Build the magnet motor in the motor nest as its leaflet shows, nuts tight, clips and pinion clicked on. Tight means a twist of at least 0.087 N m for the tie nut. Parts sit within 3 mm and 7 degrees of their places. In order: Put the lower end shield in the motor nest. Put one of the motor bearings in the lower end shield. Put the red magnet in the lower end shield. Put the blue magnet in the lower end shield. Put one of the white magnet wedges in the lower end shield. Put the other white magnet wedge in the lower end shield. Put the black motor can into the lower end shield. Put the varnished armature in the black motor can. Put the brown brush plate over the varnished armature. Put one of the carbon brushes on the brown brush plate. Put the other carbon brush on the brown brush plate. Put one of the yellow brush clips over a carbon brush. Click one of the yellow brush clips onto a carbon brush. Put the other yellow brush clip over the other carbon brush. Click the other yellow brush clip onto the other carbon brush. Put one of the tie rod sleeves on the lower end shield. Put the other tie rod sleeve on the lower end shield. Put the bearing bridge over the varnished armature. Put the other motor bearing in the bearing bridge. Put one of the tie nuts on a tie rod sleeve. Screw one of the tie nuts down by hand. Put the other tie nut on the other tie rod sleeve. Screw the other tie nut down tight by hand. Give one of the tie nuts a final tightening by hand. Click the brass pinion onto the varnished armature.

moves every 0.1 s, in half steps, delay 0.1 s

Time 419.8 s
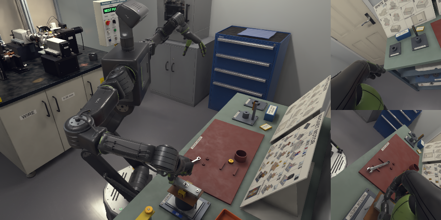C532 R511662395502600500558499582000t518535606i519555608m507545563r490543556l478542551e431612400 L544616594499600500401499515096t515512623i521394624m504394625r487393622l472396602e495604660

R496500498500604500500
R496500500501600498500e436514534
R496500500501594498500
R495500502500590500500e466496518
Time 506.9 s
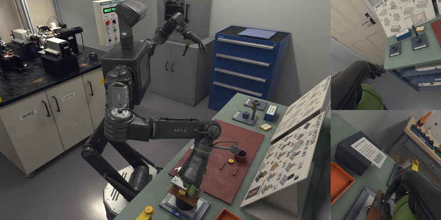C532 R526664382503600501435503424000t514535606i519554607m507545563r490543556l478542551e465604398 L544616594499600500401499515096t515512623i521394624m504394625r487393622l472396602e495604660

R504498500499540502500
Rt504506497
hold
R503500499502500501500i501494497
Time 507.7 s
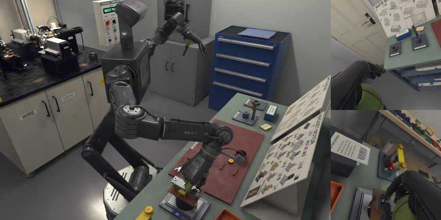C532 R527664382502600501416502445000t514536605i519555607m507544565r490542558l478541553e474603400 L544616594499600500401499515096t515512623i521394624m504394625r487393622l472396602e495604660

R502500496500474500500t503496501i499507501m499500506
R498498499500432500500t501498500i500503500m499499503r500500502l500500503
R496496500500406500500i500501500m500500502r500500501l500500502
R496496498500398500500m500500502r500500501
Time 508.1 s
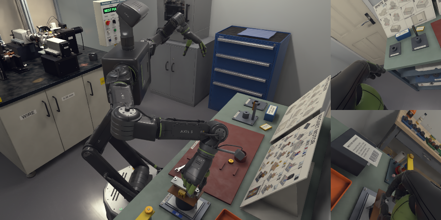C532 R528664382502600502438502421006t518532606i518562608m506543573r490540565l479539559e470603399 L545616593499600500401499515096t515512623i521394624m504394625r487393622l472396602e495604659

R497498497500398500500m500500501
R499498497500398500500
R500498500500398500500
R500498500501398498500
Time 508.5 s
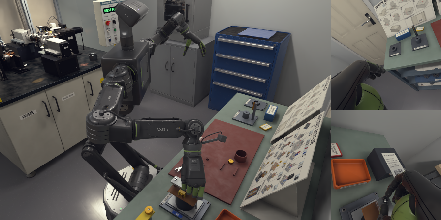C532 R527664381501600501510501400006t518532606i518562608m506543574r490540566l479539560e451605397 L544616594499600500401499515096t515512623i521394624m504394625r487393622l472396602e495604660

R500496500501424498500
R498496499501464498500
hold
hold
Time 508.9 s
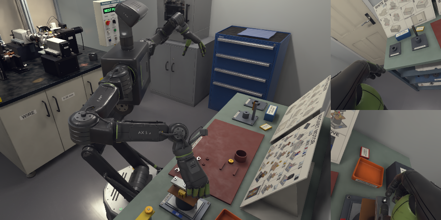C532 R527663381501600501552500415006t518532606i518562608m506543574r490540566l479539560e438606398 L544616594499600500401499515096t515512623i521394624m504394625r487393622l472396602e495604660

hold
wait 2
R500500500
hold
hold
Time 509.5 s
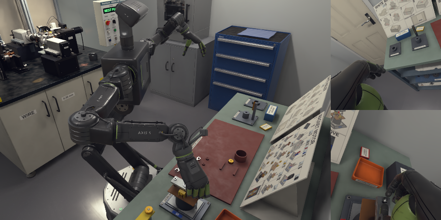C532 R527663381502600501552500414006t518532606i518562608m506543574r490540566l479539560e437606398 L544616594499600500401499515096t515512623i521394624m504394625r487393622l472396602e495604660

R499498502500504500500
R499498502500522500500
R501498503498538499500
R504498502498530499500
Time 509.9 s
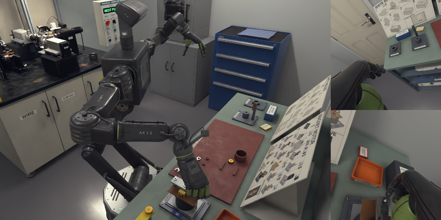C532 R527664381502600502546501411006t518532606i518562608m506543574r490540566l479539560e439606398 L544616594499600500401499515096t515512623i521394624m504394625r487393622l472396602e495604660

hold
hold
Rt500505500i500495500
hold
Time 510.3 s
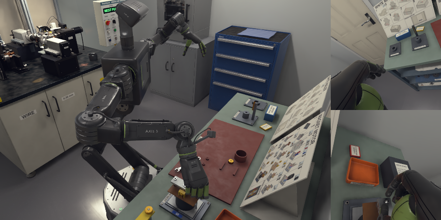C532 R528664381502600501533500406006t518532606i518562608m506543574r490540566l479539560e443606397 L545616594499600500401499515096t515512623i521394624m504394625r487393622l472396602e495604660

Ri501495500
Rt500497500i501495500
Rt500497500i501495500
Rt500501498i500497498
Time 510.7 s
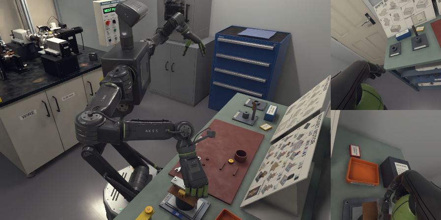C532 R528664381502600501534500406000t518535607i519557608m506543574r490540566l479539560e443606397 L544616594499600500401499515096t515512623i521394624m504394625r487393622l472396602e495604660

Rt501512494i502490493m500500497r500500498l500500498
Rt502520489i503484488r500500497l501500497
R499498502500504500500t502520488i503483487m500500497
R499498502500514500500m500500497r500500497l501501497
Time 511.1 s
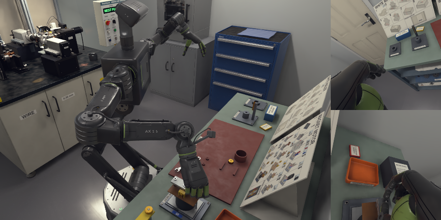C532 R528664381502600501534500406000t518535606i521555608m506543572r490540564l479539558e443606397 L544616593499600500401499515096t515512623i521394624m504394625r487393622l472396602e495604660

R497498501500526500500t504520487i503481486m500500497r500500497
R496498500500532500500t504517490i503484489m500500497l500500498
R496498500500534500500t504513492i502487491m500500497r500500497l500500498
R497498503500534500500t504509495i502491494m500500497l500500498
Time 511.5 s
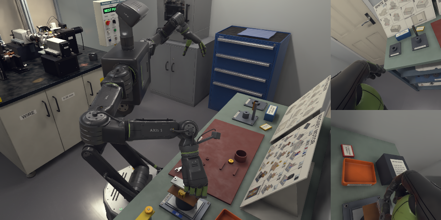C532 R528664381502600501518501402000t516535606i519556608m506543568r490540561l479540555e447605397 L545616594499600500401499515096t515512623i521394624m504394625r487393622l472396602e495604660

R497500503499534502500t503508495i501491494m500500497r500501497l500501498
R499500502500532500500t503509494i500490493m500500497l500501498e535490499 Le502500501
R499500502500532500500t503511493i500488492m500501498r500501498
R497498503500534500500t503514492i503486490l500501499
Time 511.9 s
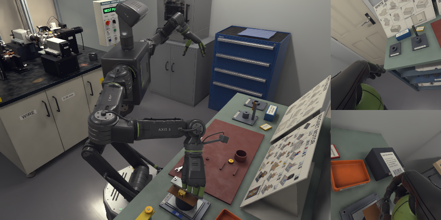C532 R528664381502600501493501400000t517535606i518556608m506543565r490541558l479541552e453604397 L544616594499600500401499515096t515512623i521394624m504394625r487393622l472396602e495605659

R497498503500534500500t504516491i504484489m500501499r499501499l500501499
R499498502500534500500t504518489i503483487
R499498502500534500500t503517490i503483488m500501499r499501499
R498498504500532500500t504518489i504483487r500501499
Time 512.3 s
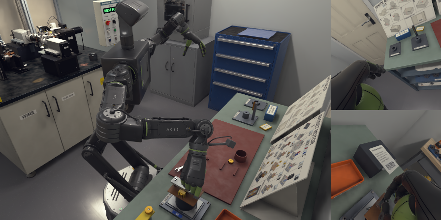C532 R528664381502600501468502405000t517535606i519556608m506545563r490542557l478542551e460604397 L545616593499600500401499515096t515512623i521394624m504394625r487393622l472396602e495605659

R498500504500530500500t504520487i504481485
R498500504500520500500i504481485e518492503 Le502500501
Rr500501500
hold
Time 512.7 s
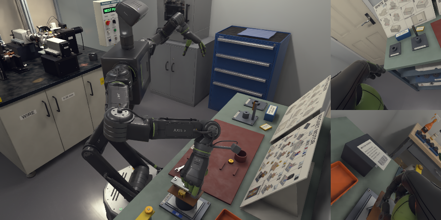C532 R528664381502600501449502414000t517535606i519556608m506545562r490542556l478542551e465603398 L544616594499600500401499515096t515512623i521394624m504394625r487393622l472396602e495605659

hold
Rt502511494i502489493
Rt500499500i500499500r500499500
Rt500498500i500502500
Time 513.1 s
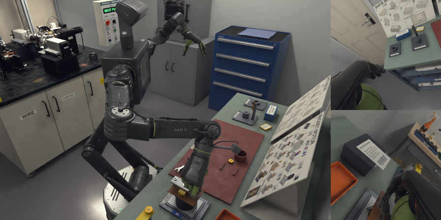C532 R528664381502600501449502414000t517535606i519556608m506545562r490543556l478542551e465603398 L544616593499600500401499515096t515512623i521394624m504394625r487393622l472396602e495605659

Rt500495501i500504500
R499498502t500496500i500504500
Rt500499500
R498498499
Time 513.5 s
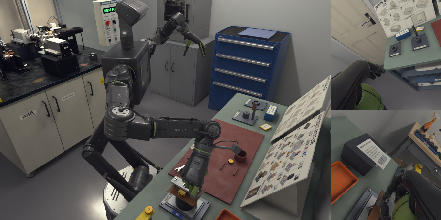C532 R528664381502600501449502414006t517531606i519560608m506545562r490542556l478542551e465603398 L544616594499600500401499515096t515512623i521394624m504394625r487393622l472396602e495605659

Ri500501500
Ri500501500
hold
R497498501500482500500
R496496500500450500500i500501501
R496496498500426500500
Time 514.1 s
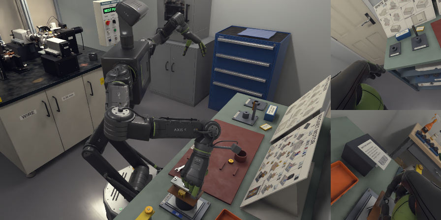C532 R528664381502600501453502412006t517532606i519561607m506545562r490542556l478542551e464603398 L545616594499600500401499515096t515512623i521394624m504394625r487393622l472396602e495605659

R496496498500418500500
R498496499500436500500i500501500m500500501
R499496502501468498500m500499504r500499502l500499501
Ri499500499m500499506r500499506l501498505
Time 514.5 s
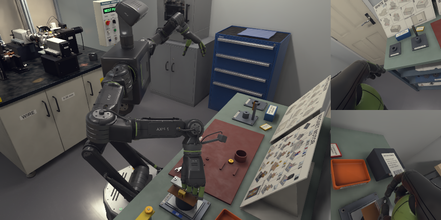C532 R527664381501600501504501400006t517532606i519562608m506545563r490542556l478542551e450604397 L544616594499600500401499515096t515512623i521394624m504394625r487393622l472396602e495605660

Rt501500501m500500506r500499506l500499504
Ri499500500m500500506r500499503l500499502
R498500499500524500500m500500502r500500502l501498503
R498500499500562500500m500500502r500500502
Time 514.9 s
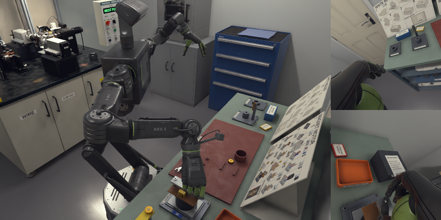C532 R528664381502600501508501400006t517532606i518562608m506544570r490541562l478540555e449604397 L545616594499600500401499515096t515512623i521394624m504394625r487393622l472396602e495605659

R501500503500568500500t500505500i501495500m500499504r500500504l501500504
R503498503497538501500
Ri501495500
R496498500500502500500t500497500i500495500
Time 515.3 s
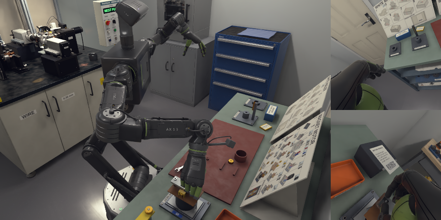C532 R528664381502600501471502404001t517535607i519559608m506543574r490540565l479539559e459604397 L545616594499600500401499515096t515512623i521394624m504394625r487393622l472396602e495605659

R496498498i500499500
Rt501506495i501493495m500500498r500500499l500500499
Rt502516491i503486490m500500497r500500497l500500497
Rt503521488i504483488m500500497
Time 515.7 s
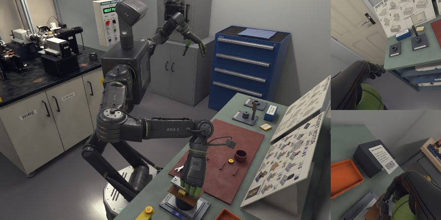C532 R528664381502600501470502404000t517534606i519555607m506543574r490540566l479539559e459604397 L544616593499600500401499515096t515512623i521394624m504394625r487393622l472396602e495605660

R499498502500506500500t502518490i503485490m500500497r500500497l501500497
R499500502500520500500t501513493i502488493m500500497r500500497l501501498
R499500502500530500500t501510494i502490494m500500497l501501498
R499500502500534500500t501511494i501489494m500500497r500500497l500500498
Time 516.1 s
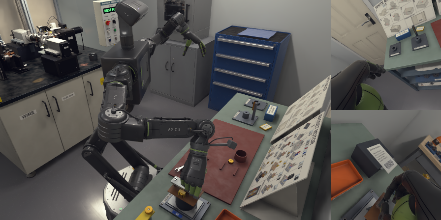C532 R528664381502600501464502407000t517535606i520555608m506543570r490540562l479540556e461604397 L544616594499600500401499515096t515512623i521394624m504394625r487393622l472396602e495605659

R501500503500534500500t502514492i501488492m500500497l500500498
R501500503500532500500t502516491i500486491m500500497r500501497l500500498e530490506 Le502500501
R499500502500532500500t503518490i500484489m500500497l500501498
R498500504500534500500t505519488i503481487m500500497r499501498
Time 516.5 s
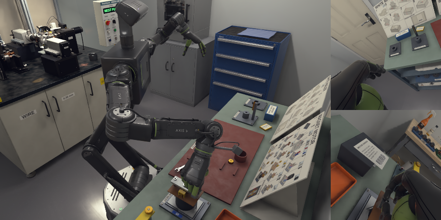C532 R528664381502600501442502418000t515535606i519556608m506543566r490541559l479540553e467603398 L544616594499600500401499515096t515512623i521394624m504394625r487393622l472396602e495605659

R498502506500534500500t506521486i504479484m500501498r499501498l500501499
R498502504500534500500l500501499
R498502504502534501500m500501499r500501499
R498502506502534501500r500501499
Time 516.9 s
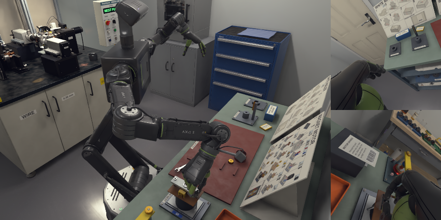C532 R528664381502600501424502435000t515536606i519556608m506544563r490542556l478541551e472603399 L544616593499600500401499515096t515512623i521394624m504394625r487393622l472396602e495605659

R498502506500534500500
R500502506500534500500
R500502506500526500500
hold
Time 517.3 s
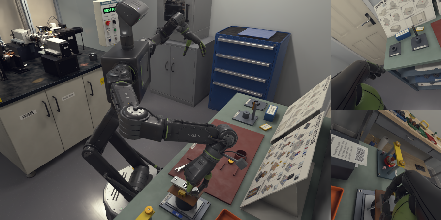C532 R528664381502600501410502456000t515536606i519556608m506545563r490543556l478542551e476604401 L544616593499600500401499515096t515512623i521394624m504394625r487393622l472396602e495605659

hold
Rt505517490i503484489
Rt502506497i501494497
Rt500499500i500501500
R500502506502494501500t500496501i500503500
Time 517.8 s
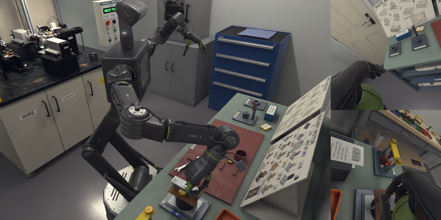C532 R528664381502600501408502461000t515536606i519556608m506545563r490543556l478542551e477604401 L544616593499600500401499515096t515512623i521394624m504394625r487393622l472396602e495605659

R498500504500464500500t499494501i499505500
R497498501501430498500t500496500e455490488 Le502500501
R496498500501414498500t500499500
R494498498500410500500
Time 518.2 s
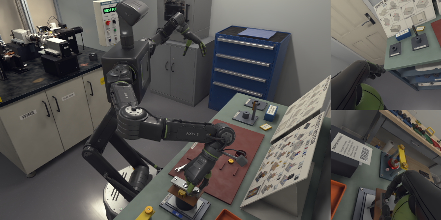C532 R528664382502600501421502438006t515531606i519560608m506545563r490543556l478542551e473603400 L545616594499600500401499515096t515512623i521394624m504394625r487393622l472396602e495605660

R497498497500410500500t500501500
R499498497500412500500
R498496499500412500500
R498496499500412500500
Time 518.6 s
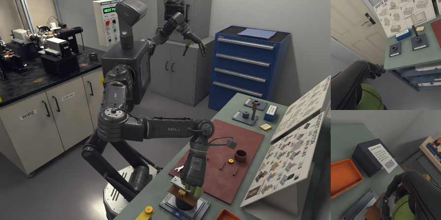C532 R528664381501600502476502403006t515532606i519561608m506545563r490543556l478542551e458603397 L544616594499600500401499515096t515512623i521394624m504394625r487393622l472396602e495605659

R498498499501412498500t501500500i500501500m500499503r500499502l500499501
R500498500501418498500m500499506r500497503l501497503e423514507
R500496500499448497500t502500500r500498506l500498505 Le502500501
R500496500498480499500m500500506r500499504l500499503e481506505
